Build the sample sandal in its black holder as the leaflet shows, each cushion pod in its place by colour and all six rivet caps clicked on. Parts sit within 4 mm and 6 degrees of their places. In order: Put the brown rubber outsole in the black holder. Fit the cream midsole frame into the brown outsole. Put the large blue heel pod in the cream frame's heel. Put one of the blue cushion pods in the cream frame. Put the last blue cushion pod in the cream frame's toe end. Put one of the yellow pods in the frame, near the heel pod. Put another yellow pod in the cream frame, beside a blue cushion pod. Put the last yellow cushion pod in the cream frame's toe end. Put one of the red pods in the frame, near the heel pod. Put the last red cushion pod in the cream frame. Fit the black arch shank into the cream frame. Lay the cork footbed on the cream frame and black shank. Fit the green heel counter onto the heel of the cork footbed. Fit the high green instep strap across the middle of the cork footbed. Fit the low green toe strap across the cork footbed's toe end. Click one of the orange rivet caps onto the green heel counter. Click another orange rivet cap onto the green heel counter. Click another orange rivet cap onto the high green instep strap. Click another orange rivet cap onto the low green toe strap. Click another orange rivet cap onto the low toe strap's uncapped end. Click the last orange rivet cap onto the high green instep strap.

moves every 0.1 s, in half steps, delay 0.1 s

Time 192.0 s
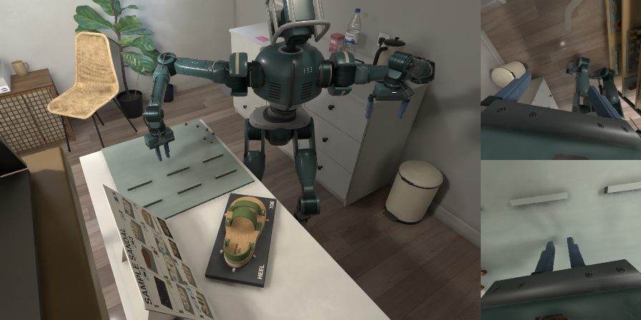C539 R414709513500600500418500442026e419633585 L633659502500600500400500505110e684634548

R500500498 B518526461
B519528458
B520530455
B522532452
B523534449
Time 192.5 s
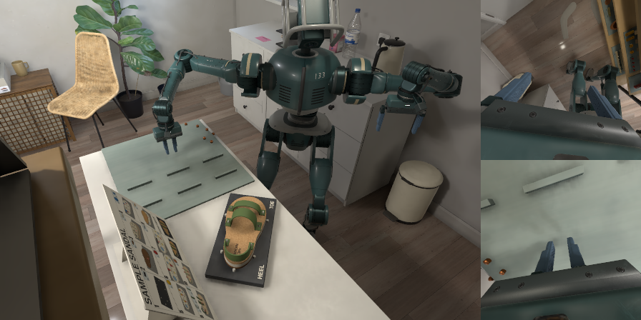C539 R421709524500600500410500456026e438633595 L635659477500600500402500522110e694634514

B524535447
B525536446
B525536445
B525537444
B525537444
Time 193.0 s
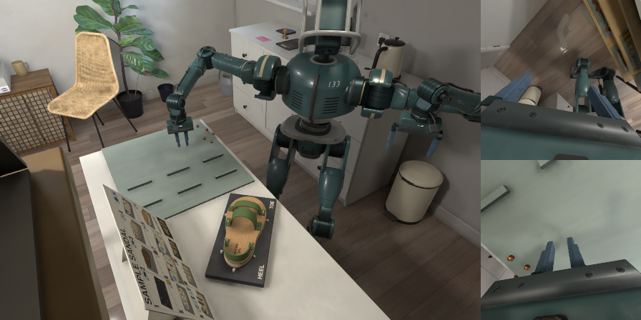C539 R434709538500600500402500478026e464633602 L632659443500600500410500543110e697634470

B525536445
B525535446
B524535448
B523534450
B521532452
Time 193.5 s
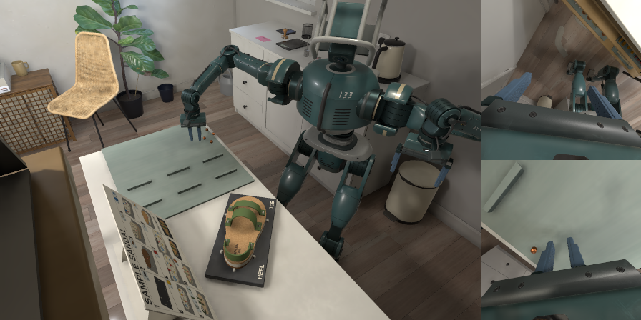C539 R448708547500600500400500498026e491633604 L622659414500600500421500561110e692634426

B520529455
B518527459
B517525463
B515523467
B513520471
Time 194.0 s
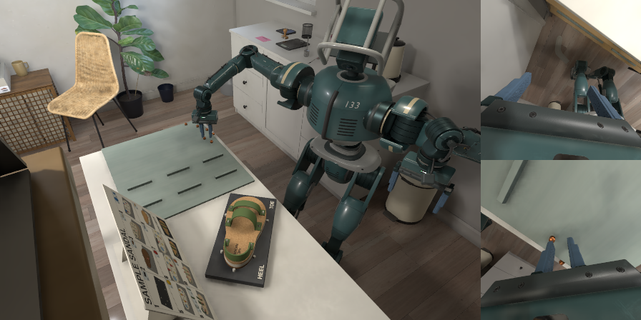C539 R458708551500600500401500512026e510633601 L612659396500600500429500571110e682634395

B510516475
B508513480
B506510486
B504506492
B502502496
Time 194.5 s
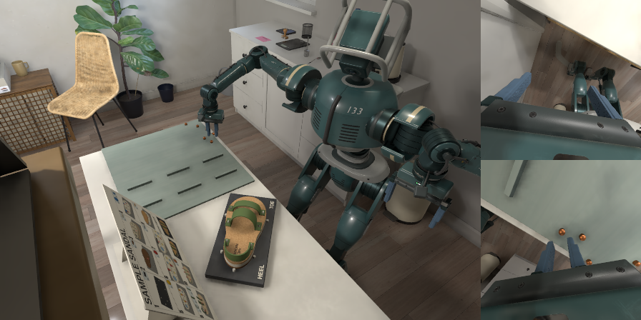C539 R463708553500600500402500519026e519633599 L607659387500600500434500575110e676634382

hold
hold
hold
hold
hold
R494506491500498500500
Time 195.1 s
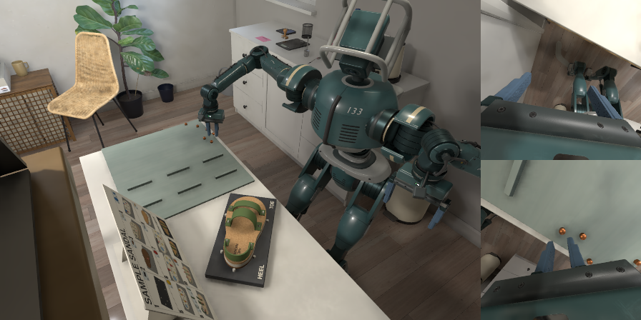C539 R463709553500600500402500519026e519633599 L606659388500600500435500576110e675634382

R487512481
R489522484500498500500
R494530491500496500500
R497528495
R498520498
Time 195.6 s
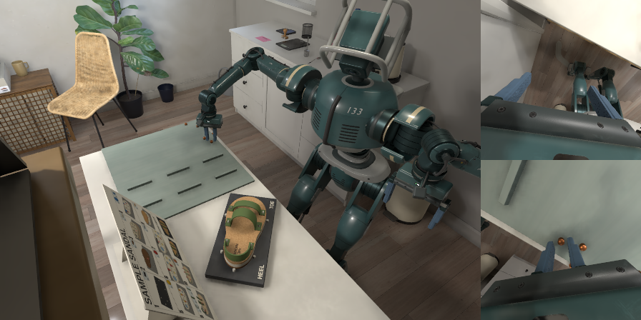C539 R461715550500600499401500516026e514634597 L606659388500600500435500576110e675634382

R500510500
hold
R500500500
R500500500500500500481
hold
hold
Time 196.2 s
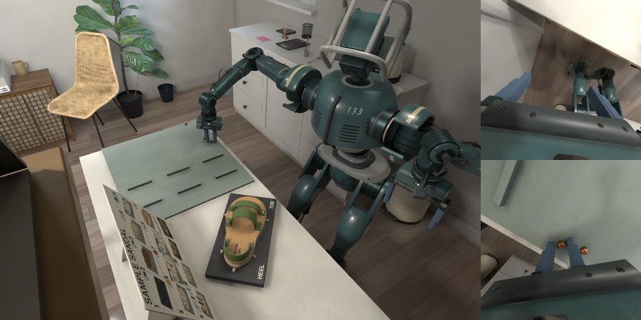C539 R461716550500600500401500516016e513634596 L606659388500600500435500576110e675634382

hold
hold
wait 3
R500490500
R500480498
R504470487
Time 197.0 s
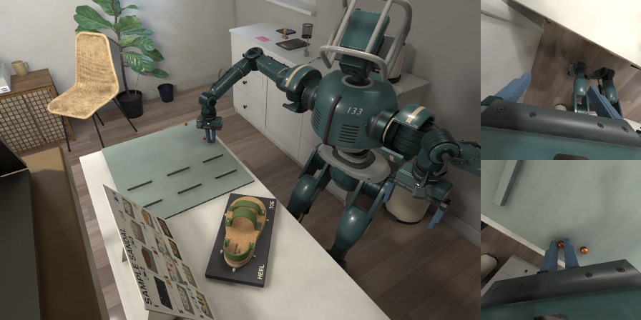C539 R461714550500600499401500516013e514634597 L606659388500600500435500576110e675634382

R510462467
R517456442
R522454423
R524454411
R527456407
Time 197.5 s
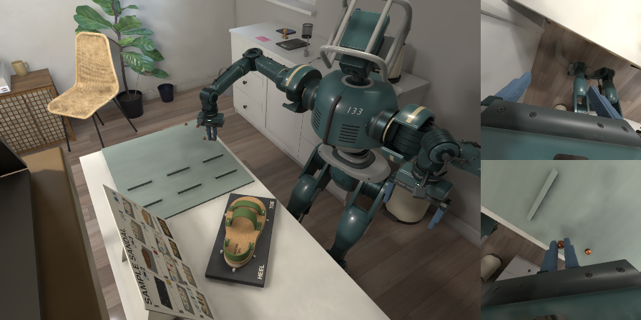C539 R466702533500600500401500516013e509635594 L606659388500600500435500576110e675634382

R527460405
R528464403500502500500
R528466401
R528466401
R528468401e436502425
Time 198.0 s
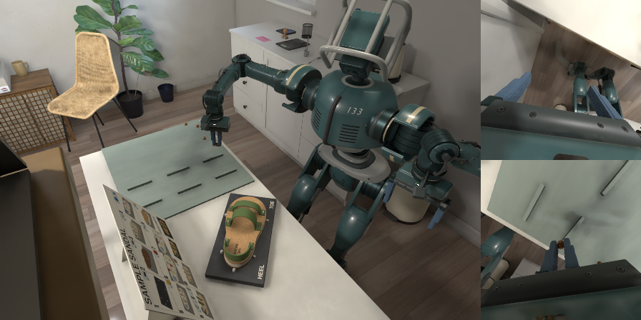C539 R474691506500600500401500517013e492638579 L606659388500600500435500576110e675634382

R530472402e440498416
R530472400e445496411
R528474399e450496404
R528476399e459494399
R528478399e468494395
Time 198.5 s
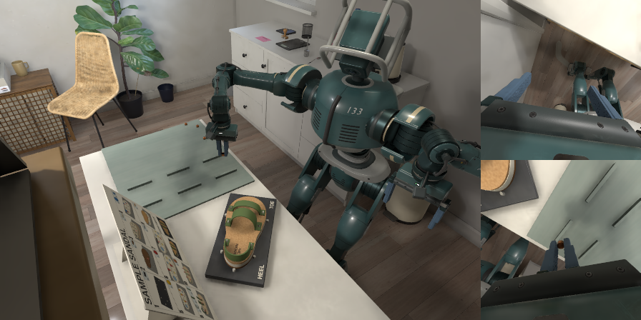C539 R481685481500600500401500517013e478637553 L606659388500600500435500576110e675634382

R528478399498502500500e476490394
R528480399e485490394
R531484398e493486393
R531486398e501488394
R531490398
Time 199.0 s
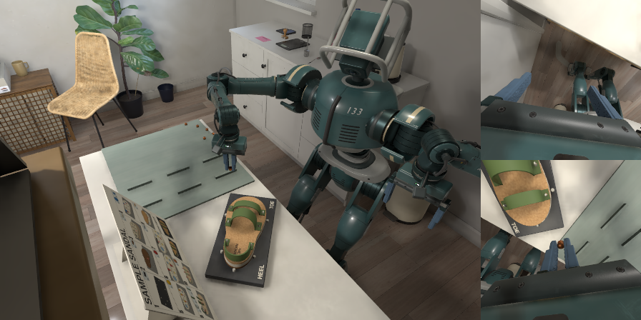C539 R489679453500600500402500518013e475633523 L606659388500600500435500576110e675634382

R529492397
R529496397
R529502397
R529512397
R528520399
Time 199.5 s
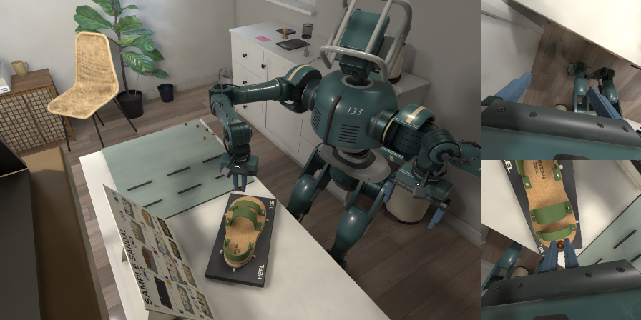C539 R499679422500600500402500518013e483633495 L606659388500600500435500576110e675634382

R526532403e553504410
R522546411 Le500500500
R517562428498502500500
R513572450
R505568470
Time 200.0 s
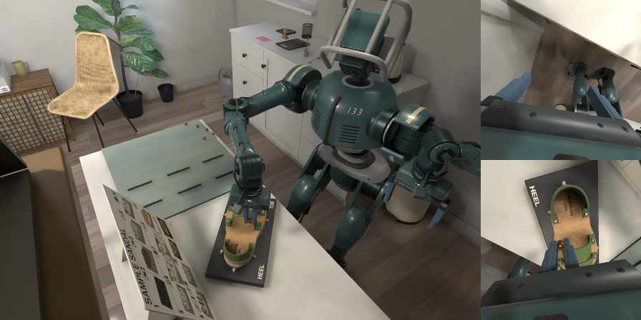C539 R505690401501600500402501519013e496638475 L606659387500600500435500576110e675634382

R500550488
R498526498
R498508500
hold
hold
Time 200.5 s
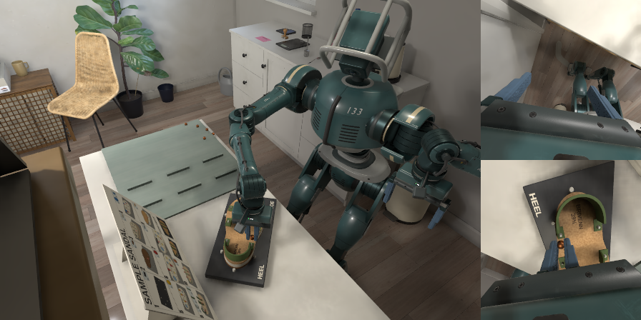C539 R505699399500600500402500519013e498642474 L606659388500600500435500576110e675634382

hold
hold
R500500502
hold
R500500502
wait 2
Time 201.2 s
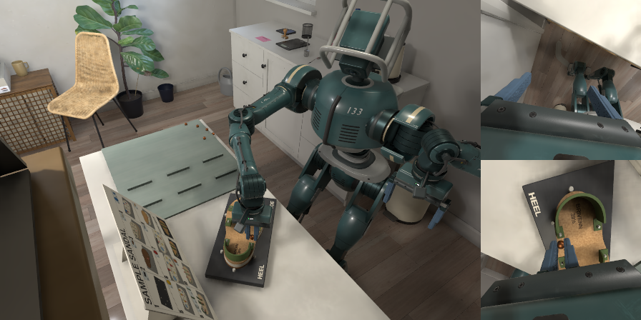C539 R505699399500600500402500519013e498642474 L606659388500600500435500576110e675634382

hold
R500502498
R499504494
R497506491
R497506493
R499508494
R499510496
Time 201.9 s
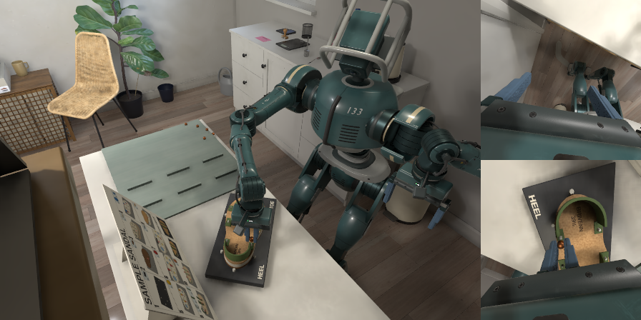C539 R505701398500600500402500519013e499642472 L606659388500600500435500576110e675634382

R500510498
R498510498
R498510500
R500512500
R500510500
